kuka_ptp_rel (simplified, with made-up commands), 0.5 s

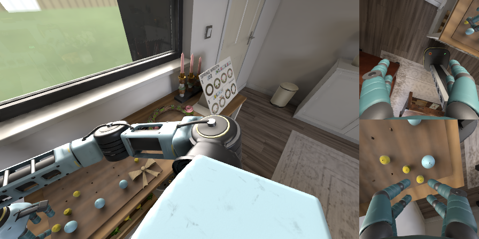R joints 71 -3 -75 64 -114 96 105, 489 64 79, -1 -1 -100, -75 66 0, 33, tips 19 -24 131, 19 24 131, -19 24 131, -19 -24 131. L joints 119 81 -92 126 -70 108 -41, 345 308 282, 0 0 -100, 0 -100 0, 112, tips 19 66 131, 19 -66 131, -19 -66 131, -19 66 131. Torso joints 698. Base. Head -67 45. Camera 85 -72 581, 27 -65 -71, -92 -39 0

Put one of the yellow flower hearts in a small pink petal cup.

R: PTP_REL {A1 0.25, A2 -1.11, A3 -0.17, A4 -1.68, A5 0.04, A6 -0.38, A7 -0.42}
